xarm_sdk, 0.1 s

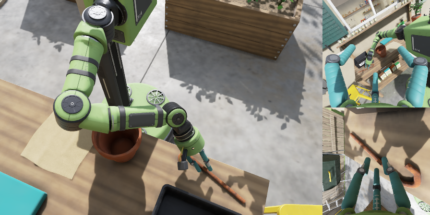R 526 -427 35, 60 -22 -77, -66 -68 -32, 33. L 397 53 450, -42 -91 -7, -91 41 4, 102. Camera 481 -711 853, -18 46 -87, 93 37 0
right.set_servo_cartesian([525.6, -427.3, 35.3, -157.3, -33.9, -57.1])
right.set_gripper_position(271)
left.set_servo_cartesian([397.0, 53.5, 450.2, 149.5, -85.4, -84.1])
left.set_gripper_position(850)

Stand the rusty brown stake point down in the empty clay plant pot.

right.set_servo_cartesian([525.2, -426.0, 22.3, -157.4, -33.9, -57.5])
left.set_servo_cartesian([397.1, 53.4, 450.2, 149.5, -85.4, -84.1])
